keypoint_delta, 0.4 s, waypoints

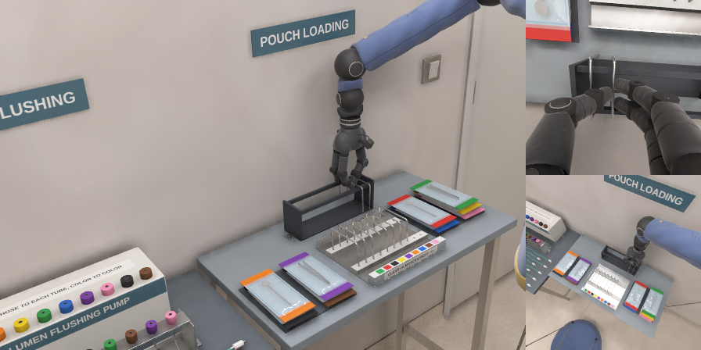R 218 753 1473, 1 100 0, -82 0 -57, 0, tips 0 -12 176, 15 10 178, -15 11 178. Base. Camera 859, -3 44 90, 100 6 0

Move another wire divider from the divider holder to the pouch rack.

R499457500t500508497i500494498m500493497 B500500500
